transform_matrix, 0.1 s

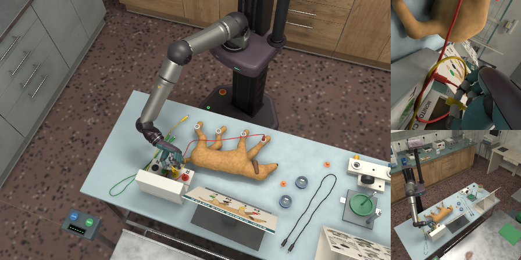R 709 168 109, 71 64 -30, -67 74 0, 1, tips 18 34 106, 19 56 108, 7 45 62, -10 44 56, -22 42 51. Camera 1026 688 1547, -32 -35 -88, -64 77 -7
matrix: -0.220 -0.672 0.707 0.709 -0.200 0.740 0.642 0.168 -0.955 0.000 -0.297 0.109; gripper: 0.001; thumb: 0.018 0.034 0.106; index: 0.019 0.056 0.108; middle: 0.007 0.045 0.062; ring: -0.010 0.044 0.056; little: -0.022 0.042 0.051

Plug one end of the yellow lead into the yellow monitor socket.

matrix: -0.221 -0.672 0.707 0.707 -0.200 0.740 0.642 0.168 -0.955 0.001 -0.298 0.091; gripper: 0.000; thumb: 0.019 0.044 0.101; index: 0.021 0.047 0.103; ring: -0.010 0.044 0.055; little: -0.021 0.042 0.051
